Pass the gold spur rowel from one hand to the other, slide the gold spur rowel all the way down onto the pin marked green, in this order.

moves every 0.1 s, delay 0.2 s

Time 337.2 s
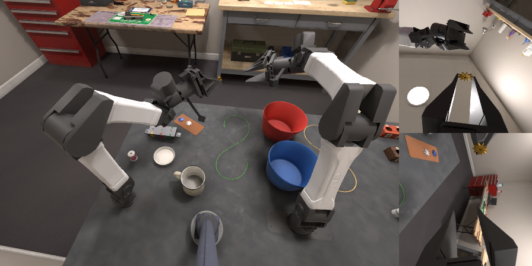C553 R543600395416537540468407518042 L519595383580473553454530584027

R485483491495488515500 L502489502505502495500
R485486490495489512500
R484490490496492509500
R484493490497494506500
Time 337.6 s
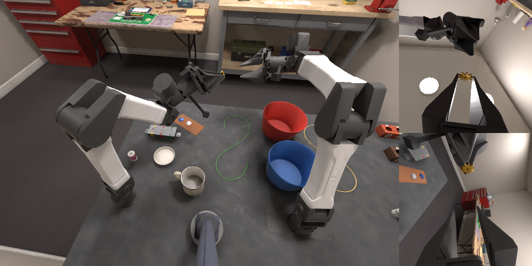C553 R537593393406520527485403520042 L521590383579461547460526588027

R488498493
hold
hold
hold
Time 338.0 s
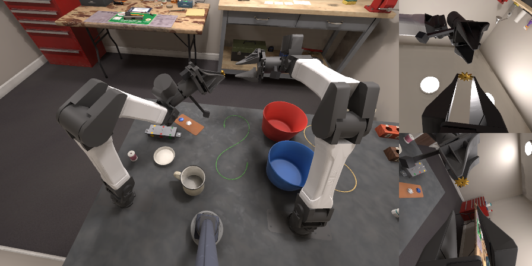C553 R532590390403513519492403523042 L521590383579460547461526588027

R491496492500499500500
R484495487499499499500
R479495484498500499500
R478496485498500499500
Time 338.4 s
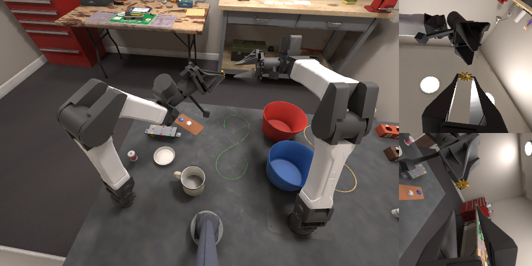C553 R531590389403513518492403524042 L521590383579460547461526588027

R482497488
R486498491
R491499494
hold
